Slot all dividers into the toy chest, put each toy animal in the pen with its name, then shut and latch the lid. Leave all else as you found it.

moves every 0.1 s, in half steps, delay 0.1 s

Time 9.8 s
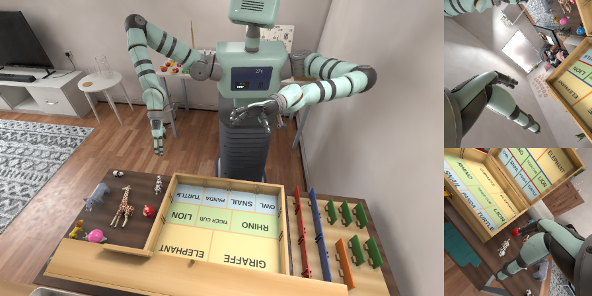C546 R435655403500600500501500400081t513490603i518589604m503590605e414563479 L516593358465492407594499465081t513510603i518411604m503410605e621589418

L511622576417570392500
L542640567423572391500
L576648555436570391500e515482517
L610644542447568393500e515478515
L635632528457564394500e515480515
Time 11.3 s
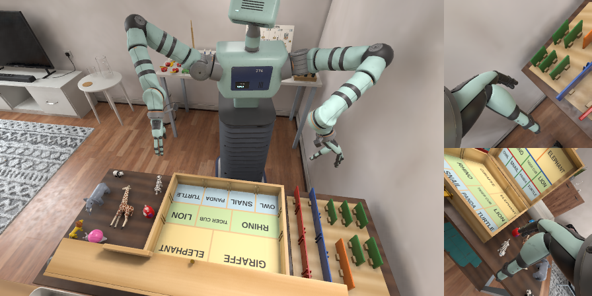C546 R435655404500600500501500400081t513490603i518589604m503590605e414563479 L602659383486599499403487522081t513510603i518411604m503410605e634576431

L537490504502502479500e498498499
L520494503501500489500e498498499
Le497502497
L503496503499500498500
hold
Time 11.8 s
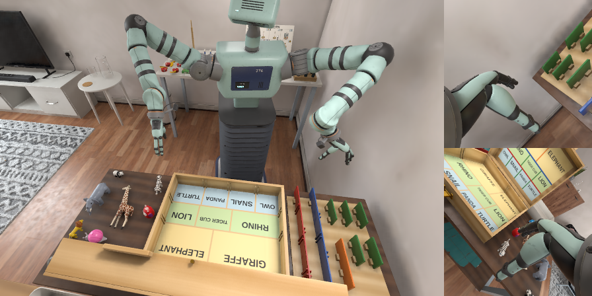C546 R435655403500600500501500400081t513490603i518589604m503590605e414563479 L610658383500600500403500523081t513510603i518411604m503410605e635575431

hold
L501498502
hold
hold
L501496504
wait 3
B503497496
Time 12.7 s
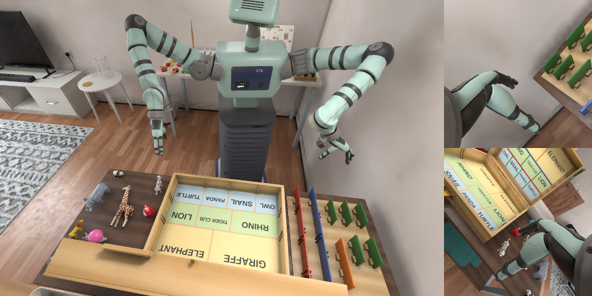C546 R435655404500600500501500400081t513490603i518589604m503590605e414563479 L610657383500600500403500523081t513510603i518411604m503410605e635575431

B512491487
R498500499 B523482476
B532473465
B539467457
B543464452
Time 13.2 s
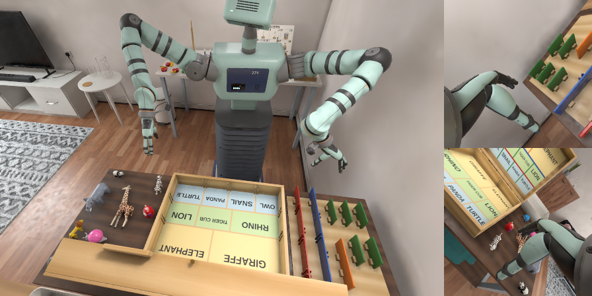C546 R422654402500600500494500400081t513490603i518589604m503590605e404563478 L595657370499600500405499530081t513510603i518411604m503410605e621575415

B544462451
B542464453
B537469458
B529475467
B520484478
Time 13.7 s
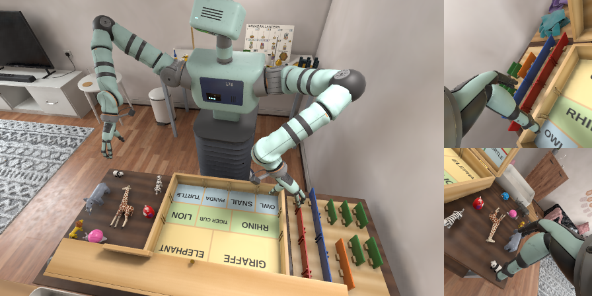C546 R383656400501600500476500403081t513490603i518589604m503590605e382563479 L548657338500600500412500547081t513510603i518411604m503410605e584575379

B509493490
hold
hold
hold
hold
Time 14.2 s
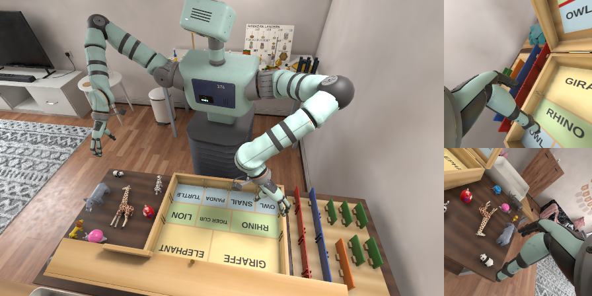C546 R376655402500600500472500404081t513490603i518589604m503590605e377563480 L538657333500600500414500550081t513510603i518411604m503410605e575575372

hold
hold
hold
hold
hold
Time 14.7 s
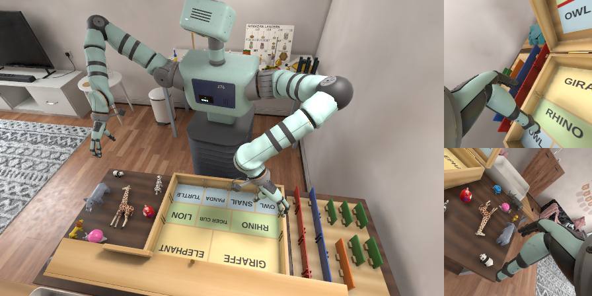C546 R375656401500600500472500404081t513490603i518589604m503590605e377563480 L537657332500600500414500550081t513510603i518411604m503410605e575575371

hold
R500510500e494518500 L500510500e496512495
R500528500e492536500 L500528500e495526491
R501538502502500499500e497542497 L500540500502500499500e499540488
R502536501e503536495 L500536500e501542489
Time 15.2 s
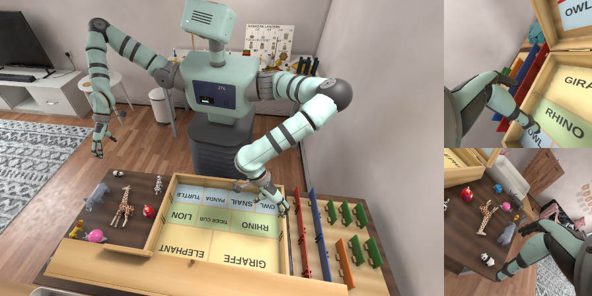C546 R376657402500600500472500404081t513490603i518589604m503590605e375567480 L538660332500600500413500550081t513510603i518411604m503410605e574578370

R502526501e507528496 L502526501e504532493
R503508503498500501500e504514501 L503508503498500501500
L504494505
R502494508
R502498506
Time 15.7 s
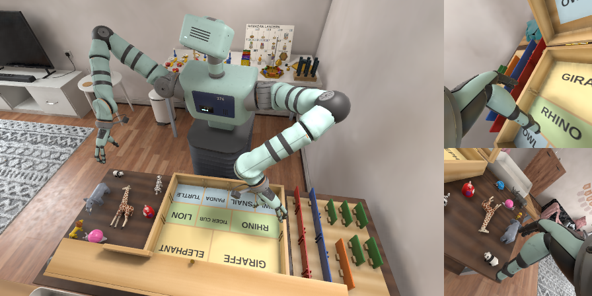C546 R376665401500600500472500404081t513490603i518589604m503590605e377573480 L537667332500600500414500550081t513510603i518411604m503410605e576584369

hold
hold
hold
Li501500500
Li502500500m501500500
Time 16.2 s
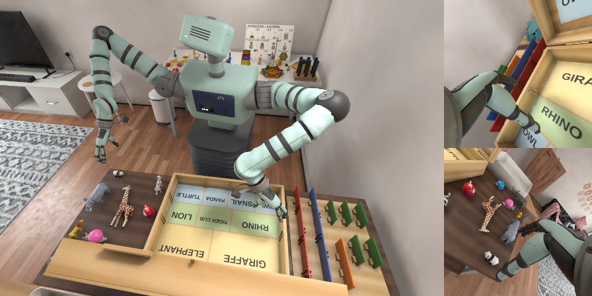C546 R376665402500600501472501404081t513490603i518589604m503590605e377573480 L537667332500600500413500550081t513510603i518411604m503410605e575584369

Lm502500500
hold
hold
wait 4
Ri501500500
Rm501500500
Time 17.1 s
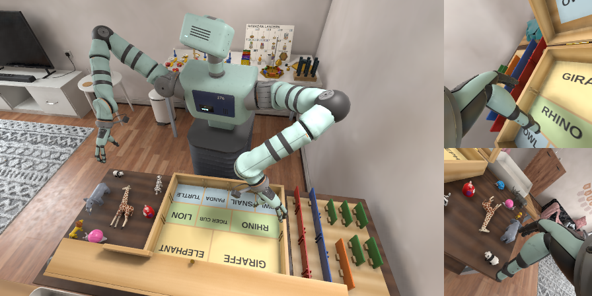C546 R376665402500600500472501404081t513490603i518589604m503590605e377573480 L537667332500600500413500550081t513510603i520411604m505410605e575584369

Ri502500500m502500500
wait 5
R500498500
R500498494496504499500
R501498481492508494500e474540510
R503500468489510491500e460562511
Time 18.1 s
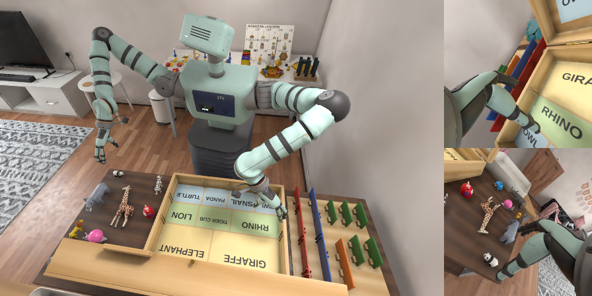C546 R375665400501600498470499405081t513490603i520589604m505590605e376574480 L537667332500600500413500550081t513510603i520411604m505410605e575584369

R510504454488510489500e451582502
R522504440489510484500e446602486
R541506426491508482500e448616465
R563504414493502481500e457620437
R586498409495496483500e469614413
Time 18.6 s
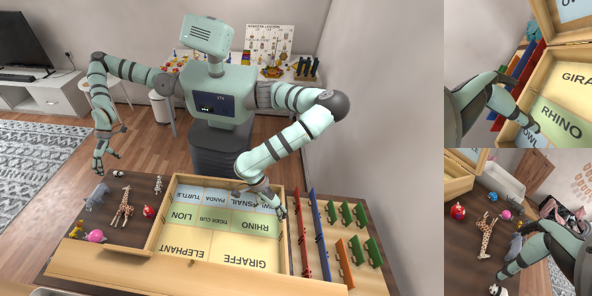C546 R382667383515598489462496408081t513490603i520589604m505590605e363597478 L537667333500600500413500550081t513510603i520411604m505410605e575584369

R607490407498490484500e486604394
R621482414499486490500e505588378
R629472426500482494500
R625468442501480498500
R611468458501480502500
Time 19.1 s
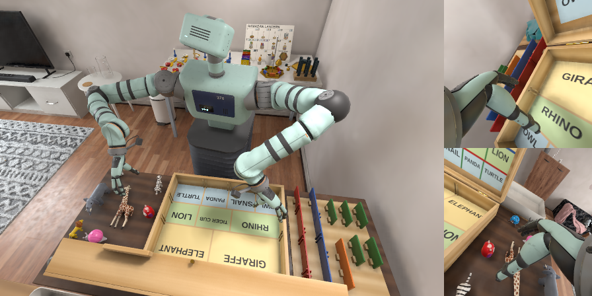C546 R410664361527596492472500404081t513490603i520589604m505590605e362623449 L537667332500600500413500550081t513510603i520411604m505410605e575584369

R586472473499482504500
R559480487499488502500
R530488496
R508494500500498500500
hold
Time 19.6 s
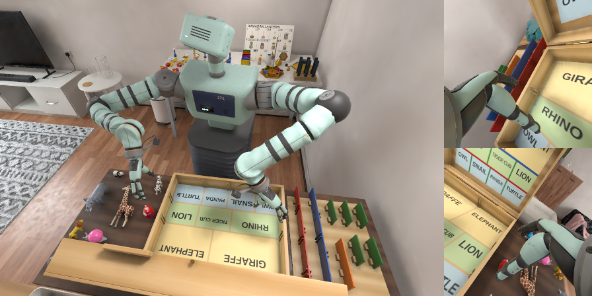C546 R431658354526597496484500401081t513490603i520589604m505590605e369625430 L538667332500600500413500550081t513510603i520411604m505410605e576584369

R499498502
hold
hold
hold
R501494504
hold
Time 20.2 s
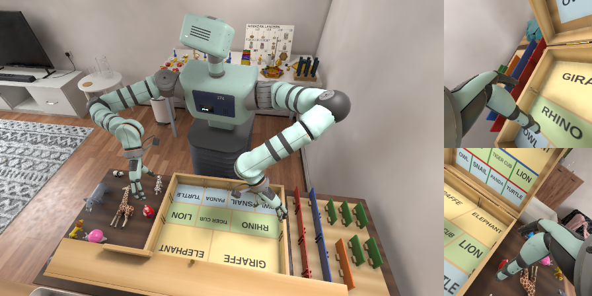C546 R431658354526597496485500401081t513490603i520589604m505590605e369625430 L538667332500600500413500550081t513510603i520411604m505410605e576584369

hold
hold
L517500495500496500500t500496501i500508501m500505500
L538504489500492500500t500490501i500513501m500511500
L558506484498488499500t500489501i500514501m500512500
L571508478498484499500t500487500i500511500m500512500
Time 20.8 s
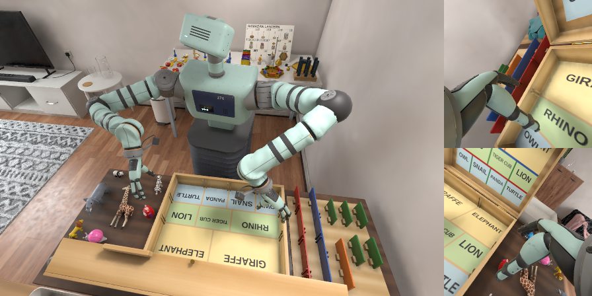C546 R431658354526597496485500401081t513490603i520589604m505590605e369625430 L540667331500600500412500548081t513508604i520416605m505413605e578585370

L580510473499482498500t500489500i500511500m500512500
L585510472499482498500t500489500i500511500m500512500
L587512471499480498500t500488500i500511500m500512500
L589512470497480497500t500489500i500505500m500505500
L589510470497480497500t500497500i500504500m500505500
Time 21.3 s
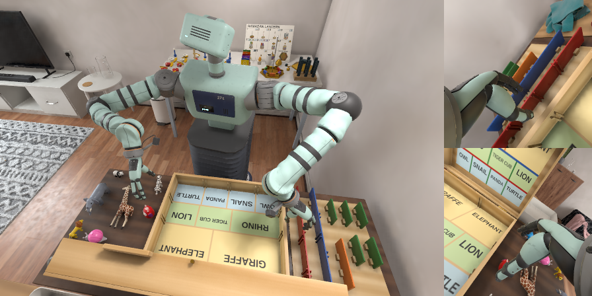C546 R431658354526597496485500401081t513490603i520589604m505590605e369625430 L564671323501600500405501532040t513488605i520437606m505435605e587588374

L585512472499480496500t500497500m500504500
L573522477499484498500t500497499i500503499m500503499
L555530482498488499500t501488497i500506498m500506498
L531532491t500498500i500501500m500501500
L512528499498498499500t500502501i500498501m500499501
